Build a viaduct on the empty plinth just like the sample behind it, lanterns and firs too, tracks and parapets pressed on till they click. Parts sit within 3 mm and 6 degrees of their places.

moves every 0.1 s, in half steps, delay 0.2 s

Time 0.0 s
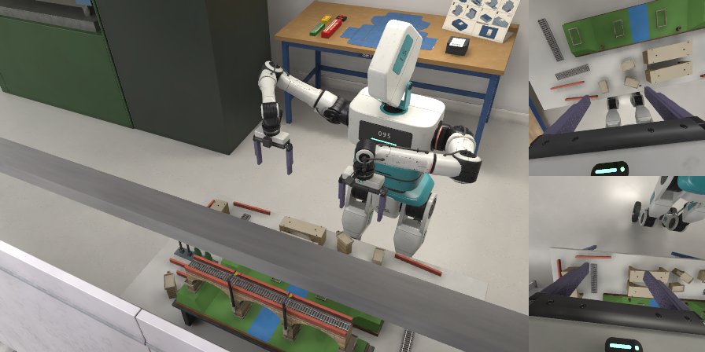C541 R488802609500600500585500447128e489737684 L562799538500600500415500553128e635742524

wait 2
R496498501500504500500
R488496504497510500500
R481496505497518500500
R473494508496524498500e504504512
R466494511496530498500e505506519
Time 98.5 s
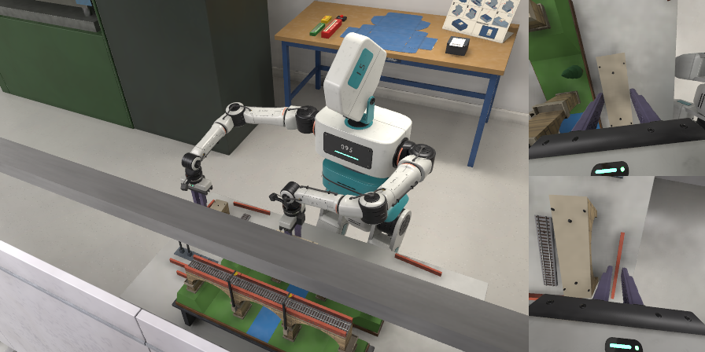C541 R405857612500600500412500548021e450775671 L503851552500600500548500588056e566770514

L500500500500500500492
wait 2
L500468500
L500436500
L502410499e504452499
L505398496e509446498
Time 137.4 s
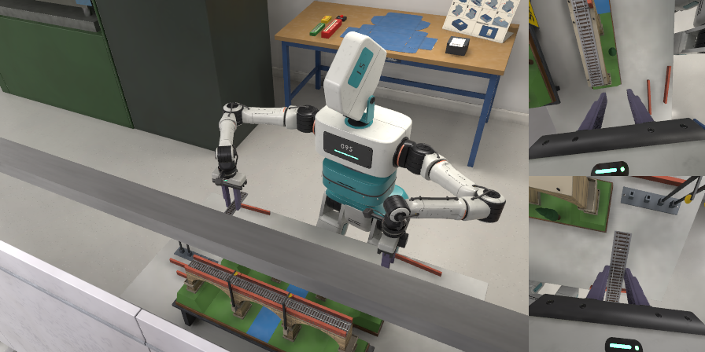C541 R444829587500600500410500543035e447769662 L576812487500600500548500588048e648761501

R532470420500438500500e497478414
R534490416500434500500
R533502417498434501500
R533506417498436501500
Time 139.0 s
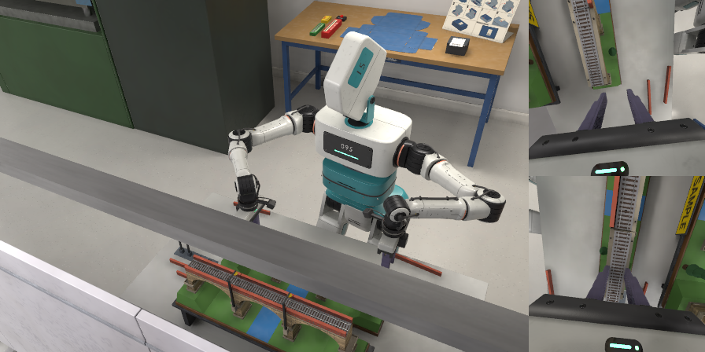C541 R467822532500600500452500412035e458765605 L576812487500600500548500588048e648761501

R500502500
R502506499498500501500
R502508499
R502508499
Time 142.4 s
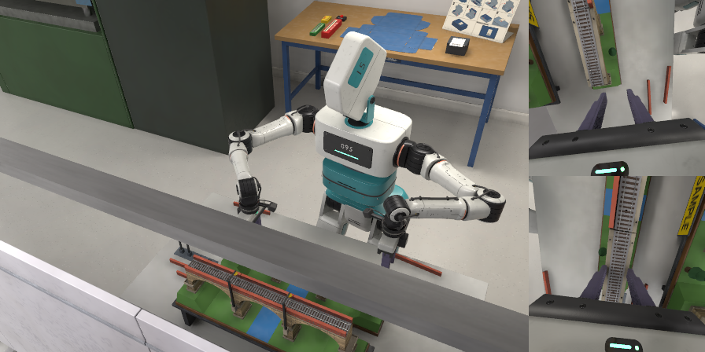C541 R467825531500600500452500412048e457766606 L576812487500600500548500588048e648761501

R501478502
R500454507
R497446532
R493456563
R488484584500498500500
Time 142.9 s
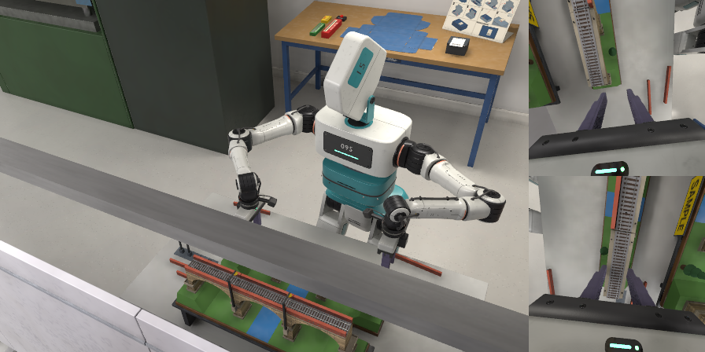C541 R467818533500600500452499412048e457764606 L576812487500600500548500588048e648761501

R489518594
R491538597502498499500e467518593
R493546596e474518595
R491546594502498499500
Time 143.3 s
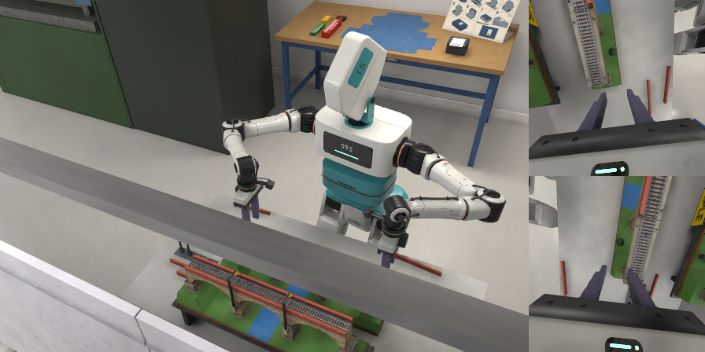C541 R465817551499600499453498412048e450764621 L576812487500600500548500588048e648761501

R490548596503496498500
R491548594
R491546594502498499500
R490546593
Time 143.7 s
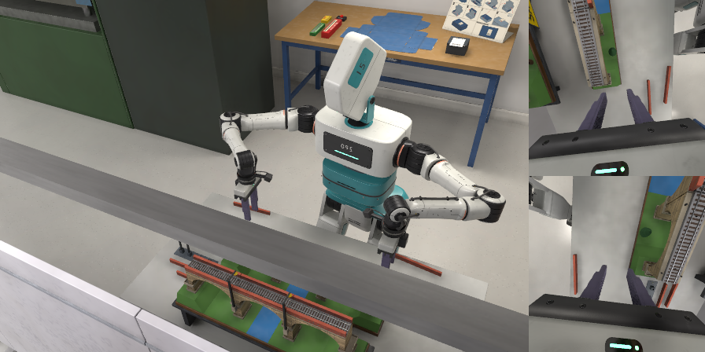C541 R463827572500600499455499411048e446768643 L576812487500600500548500588048e648761501

R490546593502498499500
R490546593
R492546592502498499500
R491548584
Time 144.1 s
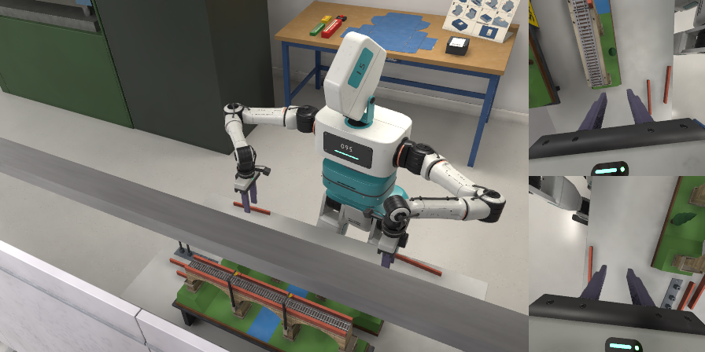C541 R461837593500600499456499410048e448772665 L576812487500600500548500588048e648761501

R492550576500498500500
R494552562
R495550546
R496542528
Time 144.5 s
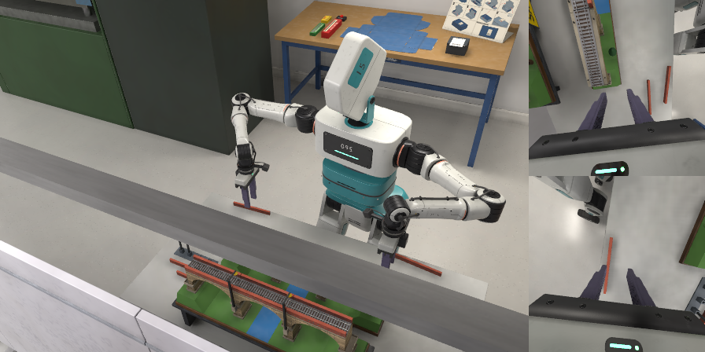C541 R459847609500600499457499410048e456772684 L576812487500600500548500588048e648761501

R498530514
R499516506
hold
hold
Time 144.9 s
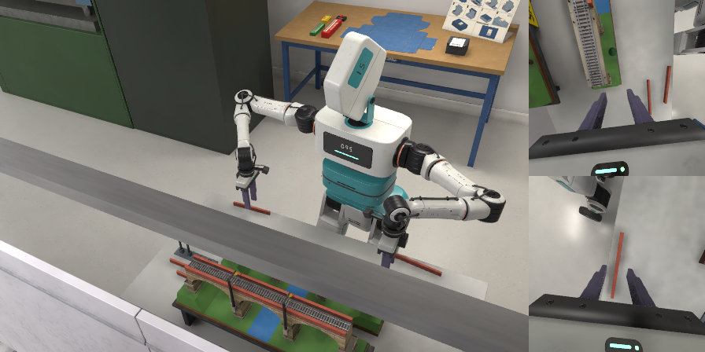C541 R459856616500600500458500409048e459772690 L576812487500600500548500588048e648761501

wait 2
R500514500500498500473
R500526500
R500526500
R500520500
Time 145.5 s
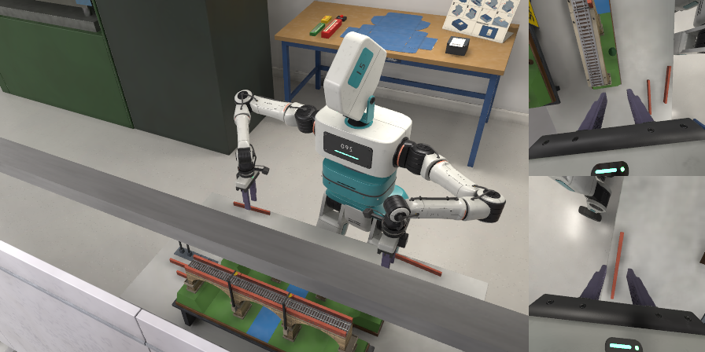C541 R459857616500600499458499409048e459772690 L576812487500600500548500588048e648761501

hold
R500504500
hold
hold
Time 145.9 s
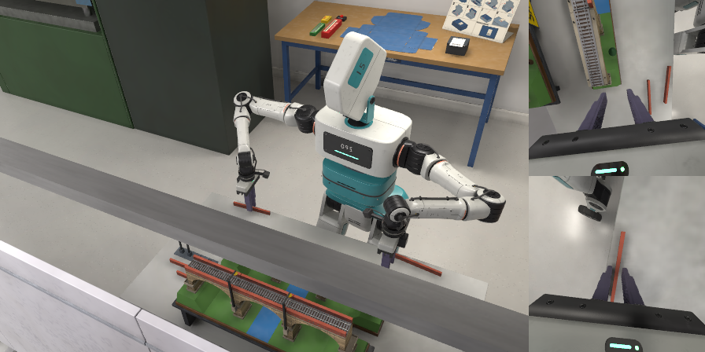C541 R459862616500600500458500409021e458773689 L576812487500600500548500588048e648761501

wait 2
R500498500500500500479
hold
R500500500
hold
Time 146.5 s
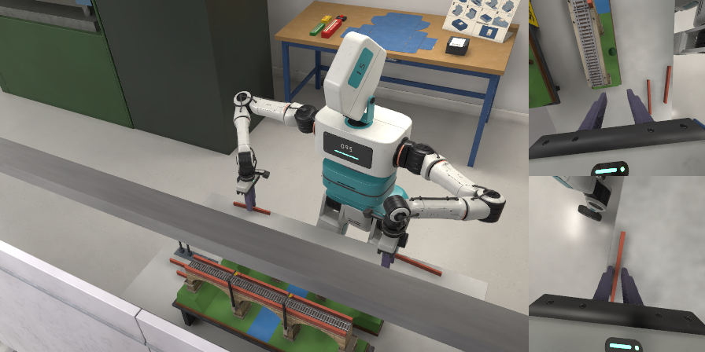C541 R459862616500600500458500409021e458773689 L576812487500600500548500588048e648761501

hold
hold
hold
hold
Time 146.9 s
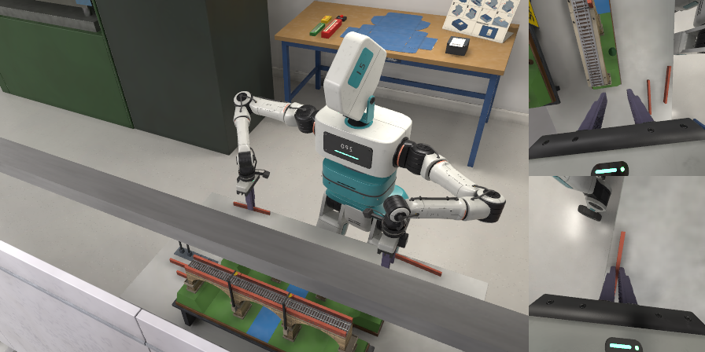C541 R459862616500600500458500409008e458773689 L576812487500600500548500588048e648761501

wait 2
R503478480
R507458460500502500500
R508448438
R509444423
R512444416502502499500e463498418
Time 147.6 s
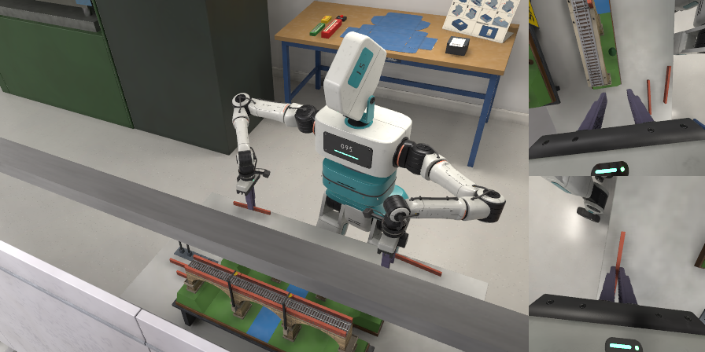C541 R460856610500600499458499409008e456773686 L576812487500600500548500588048e648761501

R512446413
R512448413500502500500
R512450413
R510448414497502500500
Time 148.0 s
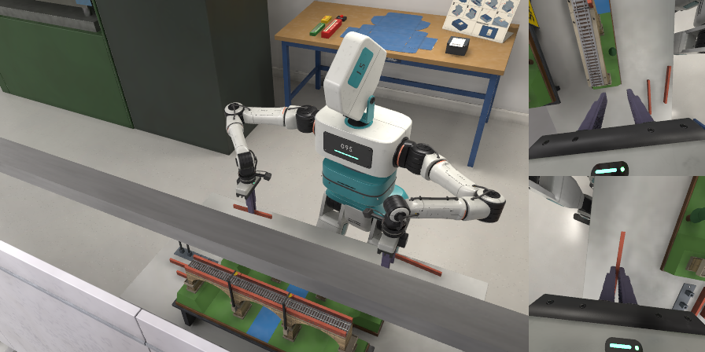C541 R462844592500600500456501410008e449774668 L576812487500600500548500588048e648761501

R512448413
R512448413500502500500
R512450413500504500500
R512450413e512470413
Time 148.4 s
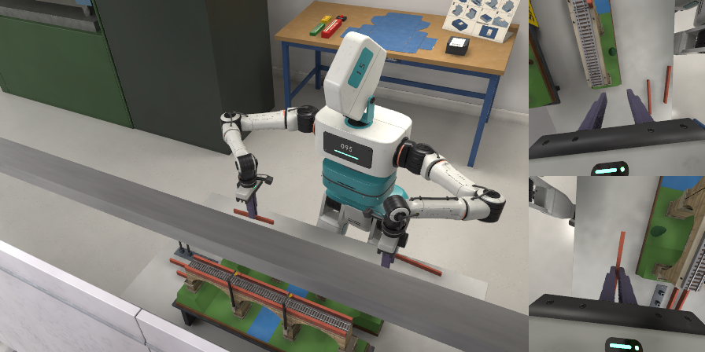C541 R465833573501600500455501411008e446772648 L576812487500600500548500588048e648761501

R510450414
R512452416498502501500
R513458418
R510474427497502500500
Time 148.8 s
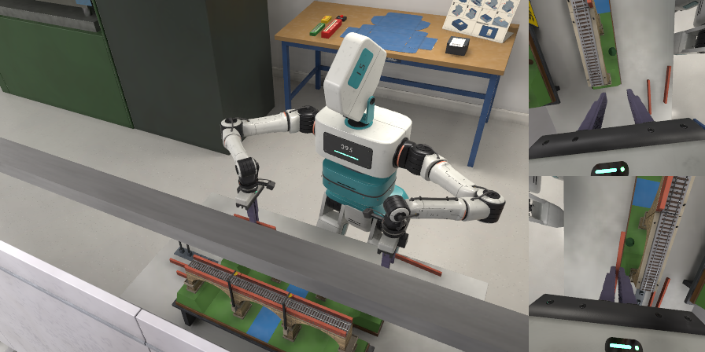C541 R467821554501600501454501411008e448766628 L576812487500600500548500588048e648762501

R508490438
R504508459
R501518479
R500516493
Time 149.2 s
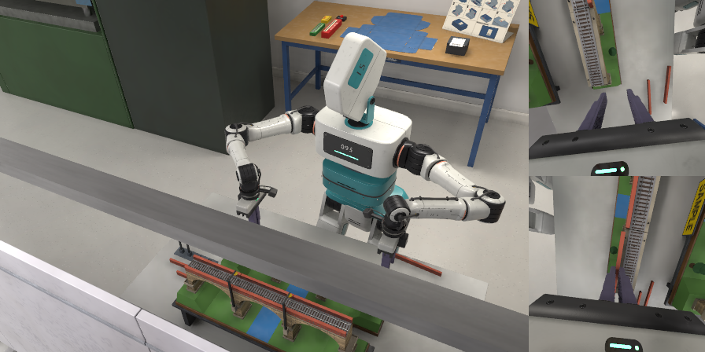C541 R469817539502600500452501412008e454763612 L576812487500600500548500588048e648762501

hold
hold
hold
R503502500
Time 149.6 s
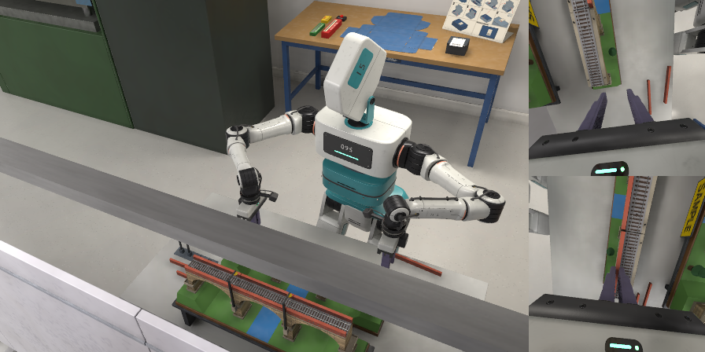C541 R469819537502600499452500412008e455764610 L576812487500600500548500588048e648762501

R504506499
R503508500
R500510500
R500510500
R500510500
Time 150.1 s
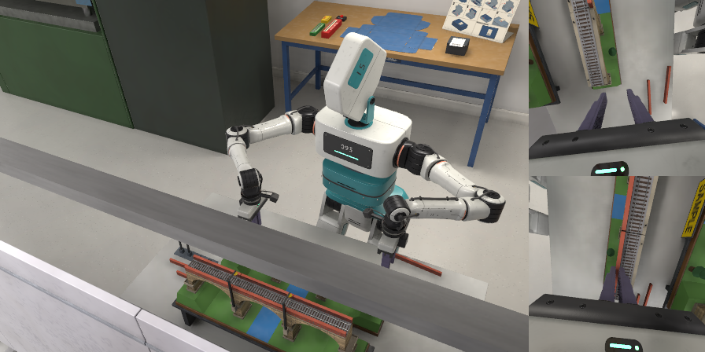C541 R470820537502600499452500412008e455764610 L576812487500600500548500588048e648762501

R500506500
hold
hold
R500510500
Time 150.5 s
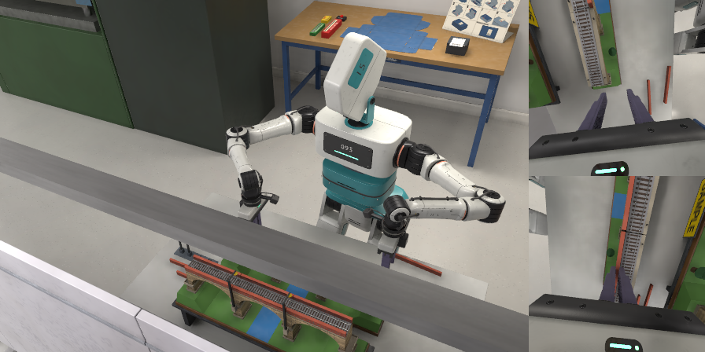C541 R470822537501600499452500412008e455765610 L576812487500600500548500588048e648762501

R500518500
R500518500
hold
hold
R500510500
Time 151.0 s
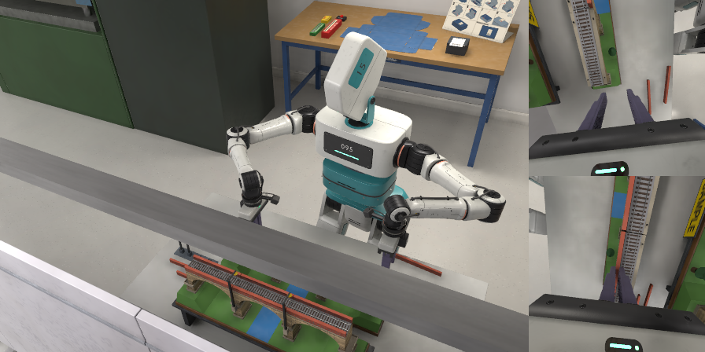C541 R470822537501600499452500412008e455765610 L576812487500600500548500588048e648762501

R500502500
R500498500
R500496500
hold
hold
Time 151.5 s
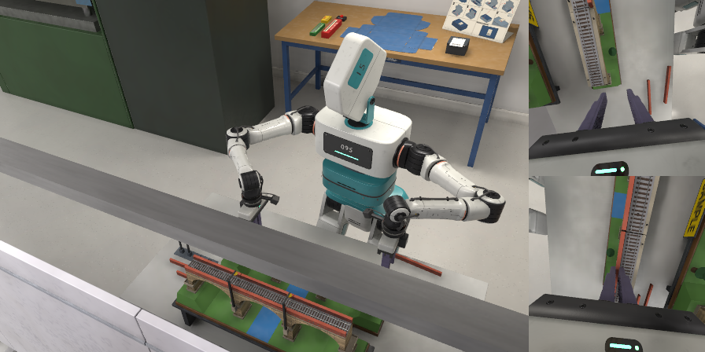C541 R470822537501600500452500412008e455765610 L576813487500600500548500588048e648762501

hold
R500500500500500500514
R500502500
hold
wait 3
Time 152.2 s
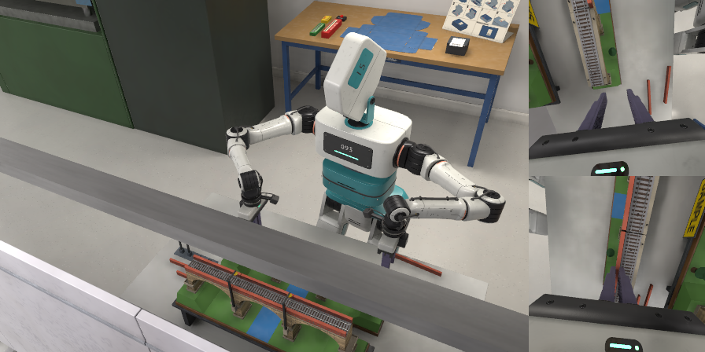C541 R470822537502600500452500412008e455765610 L576812487500600500548500588048e648762501

hold
hold
R500478503500502500500
R498458507500506500500
R495452524501518502500
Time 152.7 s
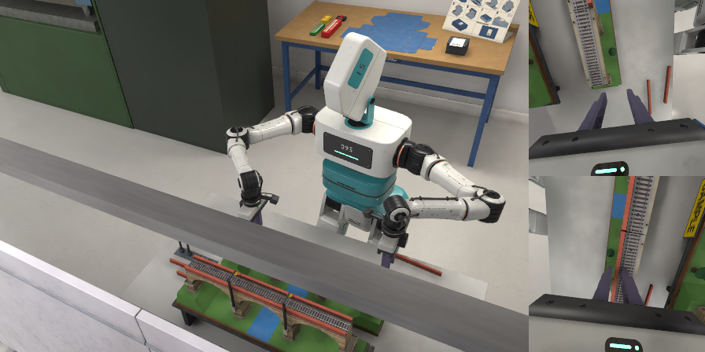C541 R470822537502600500452501412022e455765610 L576812487500600500548500588048e648762501

R493460543501532502500
R492476549501536502500
R492494546501534502500
R495500534501526502500
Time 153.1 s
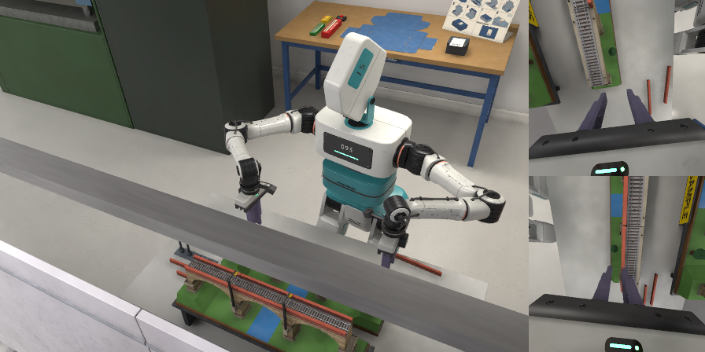C541 R469812544501600499438500422022e453761615 L576812487500600500548500588048e648762501

R497500522500518500500
R497500512502510499500
hold
hold
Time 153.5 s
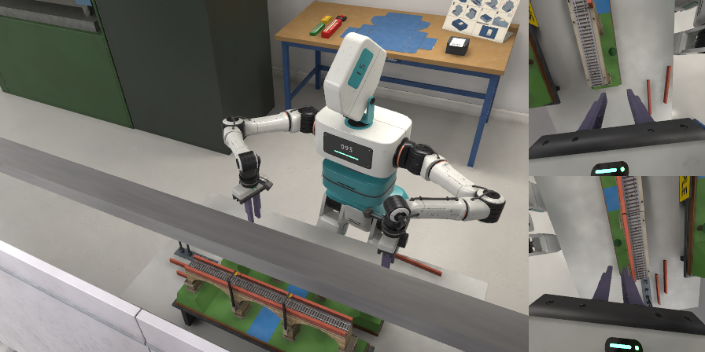C541 R468812550500600499425499434022e450761622 L576812487500600500548500588048e648762501

hold
B500500501
B500500507
B500500517
B500500529
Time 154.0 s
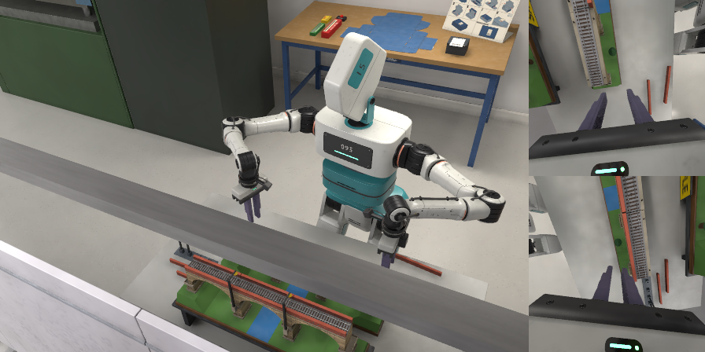C541 R467812550500600500425500434022e450761622 L576812487500600500548500588048e648762501

R503500498 L503500500 B500500541
B500500552
L503500500 B500500560
B500500567
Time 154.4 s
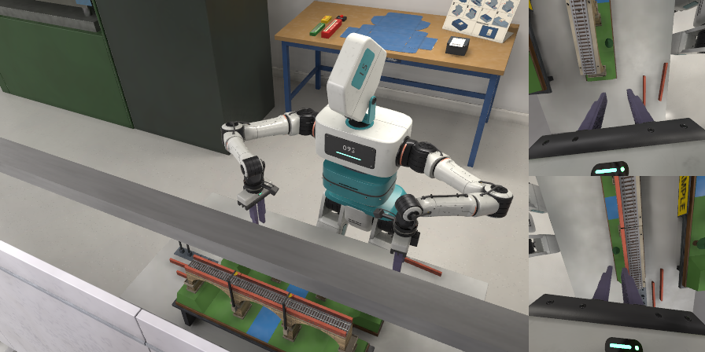C541 R474812541500600500430500428022e451761611 L587812487500600500540500591048e658762507

B500500572
R502500499 B500500575
B500500575
B500500573
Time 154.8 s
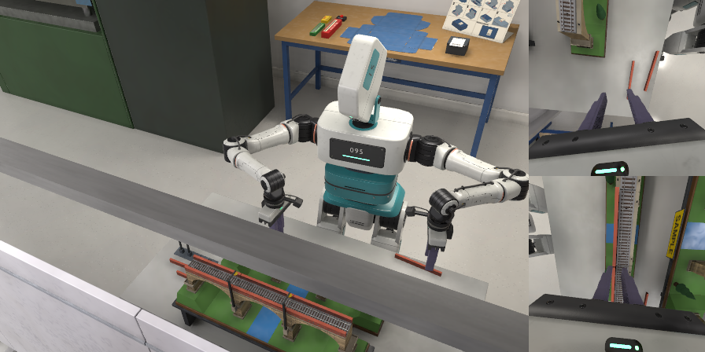C541 R492812522500600500446500416022e455761585 L614812492500600500521500598048e679762526

L500500500 B500500570
B500500565
B500500557
B500500548
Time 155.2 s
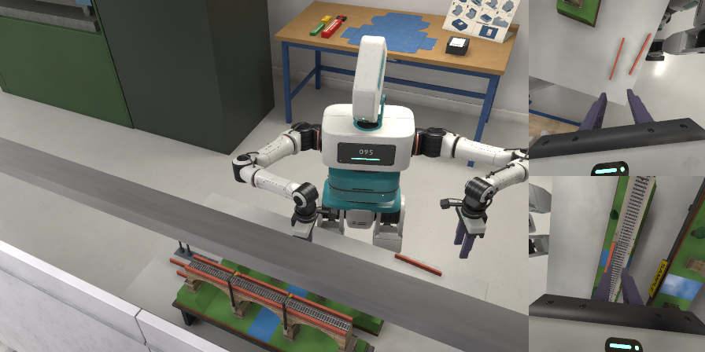C541 R513812506500600501464501407022e466761558 L639812501499600500501500600048e698762551

R497500500 B500500537
L499500498 B500500526
R497500500 B500500514
R497500502 L497500500
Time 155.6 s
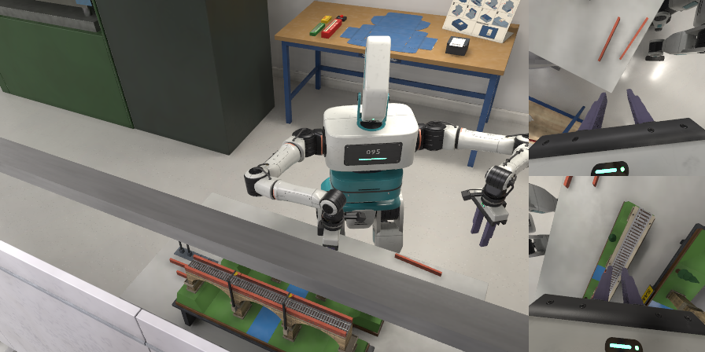C541 R533812497500600501480500402022e476761542 L657812513499600500485500599048e707762570

L497500500
hold
hold
hold
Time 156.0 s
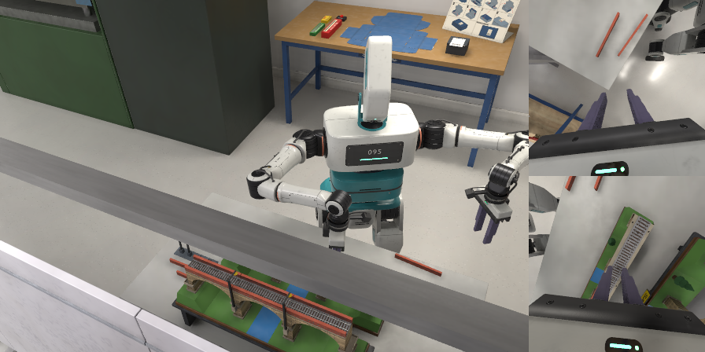C541 R536812496500600500484500401022e478761539 L661812516500600500481500598048e708762572

R471502512500502500500
R440502523500504500500
R417504533500506500500
R408504537500508500500
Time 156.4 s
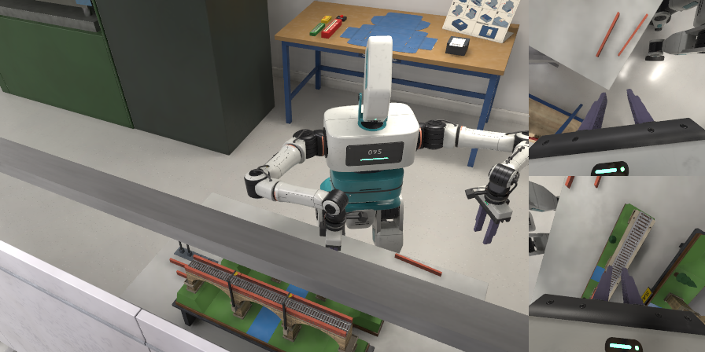C541 R532813497500600500483500402022e476761541 L661813516500600500481500598048e707762572

R405504540500508500500
R402506539503508500500
R402506539503508500500
R402504539500508500500
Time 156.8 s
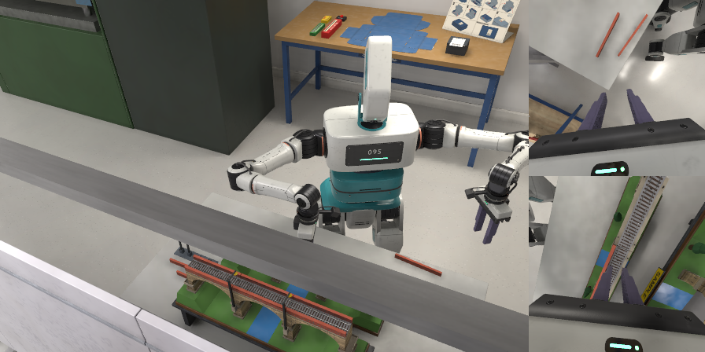C541 R512813506500600499477499403022e460764554 L661812516499600500481500598048e707762572

R401504538500508500500
R399506536501508502500
R400506531501508502500
R399506526501508502500
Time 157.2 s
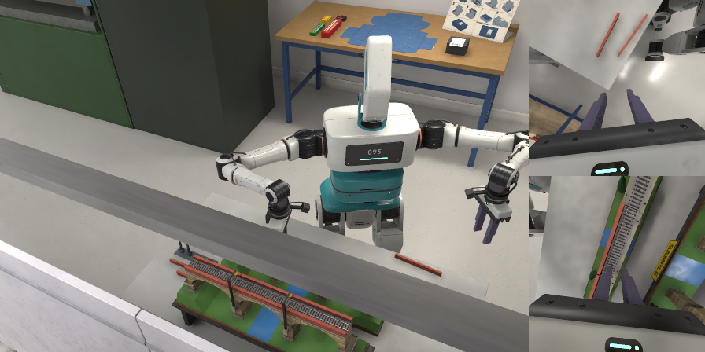C541 R490815514501600499471500404022e448767571 L661812516499600500481500598048e707762572

R397506520501508502500
R395508514501508502500
R394510510501508502500
R395510507500508500500
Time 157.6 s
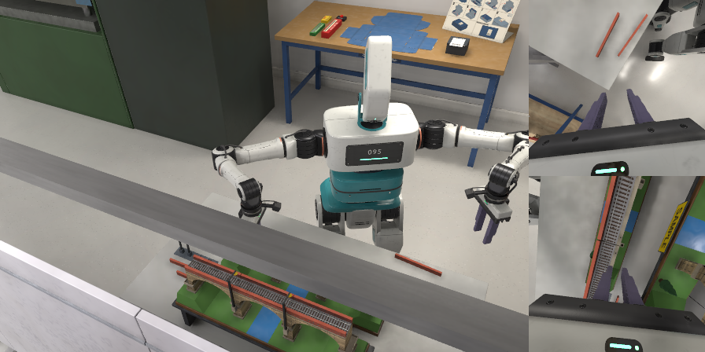C541 R467816520500600500465500406022e443769586 L661812516499600500481500598048e708762572

R394508503498508501500
R394508500500508503500
R396510499501508502500
R396512499500508503500
